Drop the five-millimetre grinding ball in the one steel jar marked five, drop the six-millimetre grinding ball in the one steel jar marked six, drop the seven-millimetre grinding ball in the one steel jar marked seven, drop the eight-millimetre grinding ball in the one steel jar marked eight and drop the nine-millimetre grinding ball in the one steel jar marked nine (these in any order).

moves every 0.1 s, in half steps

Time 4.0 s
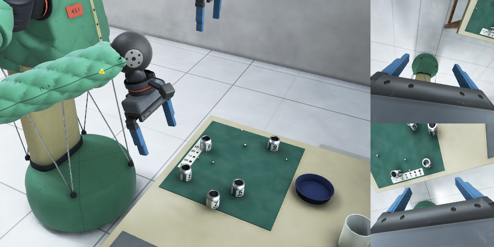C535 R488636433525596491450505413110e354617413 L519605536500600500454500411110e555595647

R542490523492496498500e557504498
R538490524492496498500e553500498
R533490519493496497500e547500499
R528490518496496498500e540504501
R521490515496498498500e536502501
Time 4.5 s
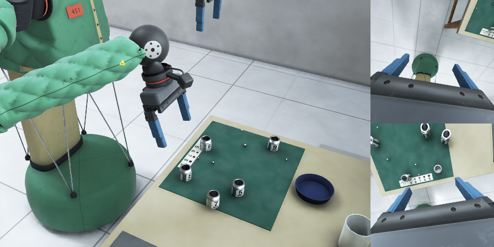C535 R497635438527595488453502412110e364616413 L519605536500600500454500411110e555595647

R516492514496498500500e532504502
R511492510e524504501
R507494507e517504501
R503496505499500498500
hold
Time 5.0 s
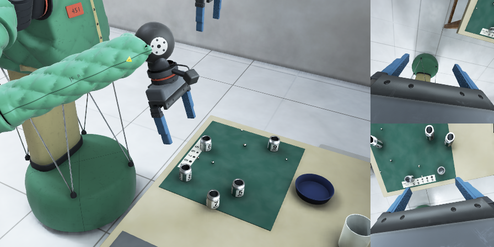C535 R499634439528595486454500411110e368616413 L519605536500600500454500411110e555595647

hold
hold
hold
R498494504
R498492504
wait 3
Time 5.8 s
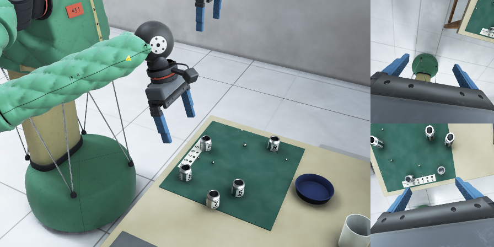C535 R499634439528595486454500411110e367616413 L519605536500600500454500411110e555595647

R510506505503500505460
R525516506504500510460
R542530507507500515460
R550536505509500518460
R558542506511500521460
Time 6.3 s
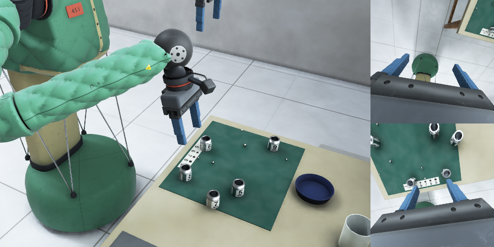C535 R507640440518598491454500411062e379619414 L519605536500600500454500411110e555595647

R561542507511500521460
R555540509510500520477
R546532507508500516500
R531522504505500511500
R521514504504500507500
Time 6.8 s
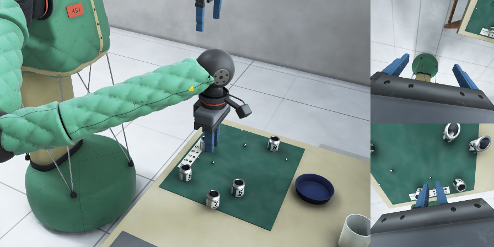C535 R519650441502600499454500411018e397623419 L519605536500600500454500411110e555595647

R511506503502500503500
R507500503501500502500
hold
R501496502
hold
hold
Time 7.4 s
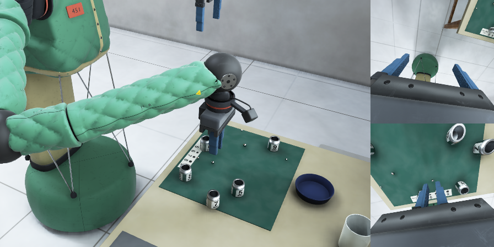C535 R521651441500600500454500411018e400624419 L519605536500600500454500411110e555595647

R498516504
R496536505e505514504
R497546502
R498538501
R499530503
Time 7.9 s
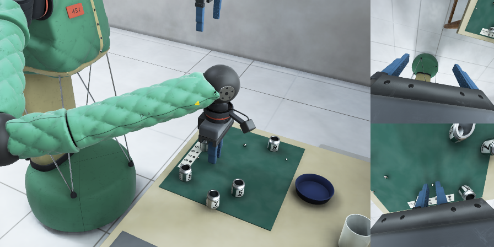C535 R521659441500600500454500411018e398626420 L519605536500600500454500411110e555595647

R498520504
R499510503
R498504501
hold
hold
R499500503500500500482
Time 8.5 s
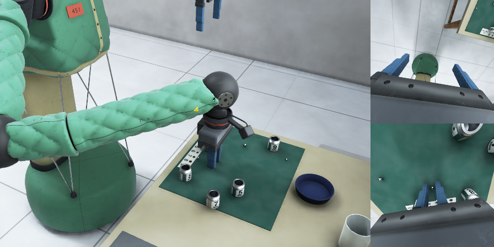C535 R521663441500600500454500411018e398628420 L519605536500600500454500411110e555595647

hold
hold
R499500503
R499498503
R499486503
R499468503
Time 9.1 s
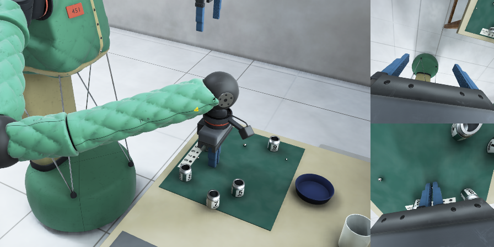C535 R521662441500600500454500411006e398628420 L519605536500600500454500411110e555595647

R499448503
R499440503
R499448503
R499468503
R499484503
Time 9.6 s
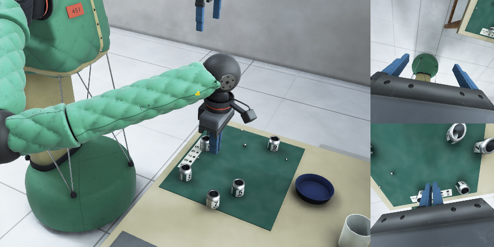C535 R521651441500600500454500411005e399624419 L519605536500600500454500411110e555595647

hold
hold
hold
R485494491
R469492479
R453490466e462490488
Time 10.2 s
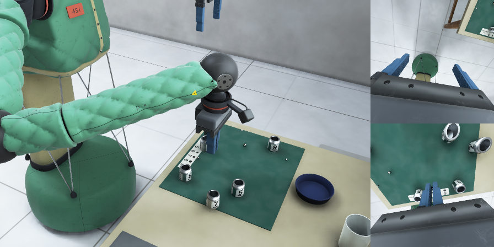C535 R518650439500600500454500411005e396623418 L519605536500600500454500411110e555595647

R444488459
R440488457
R447490464
R460492473
R474494481
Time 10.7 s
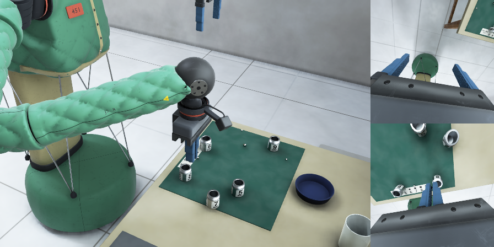C535 R505648429501600500454501411005e382620415 L519605536500600500454500411110e555595647

R485496491
R491496496
R496496500
hold
hold
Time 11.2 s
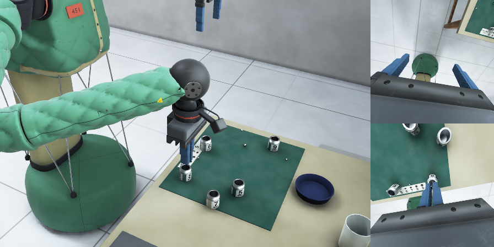C535 R503648427500600500454500411005e380620415 L519605536500600500454500411110e555595647

R499496503
R499498503
R499508503
R499520503
R498520501
R498512501498500501514
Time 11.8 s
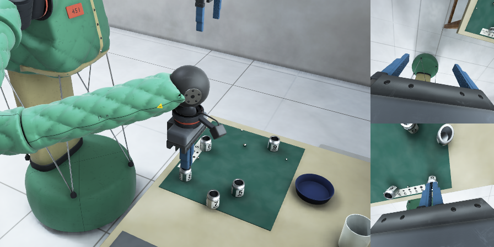C535 R503652427500600500454500411005e379621415 L519605536500600500454500411110e555595647

R499502503498500501513
R500498504500500500500
R499496503
hold
hold
hold
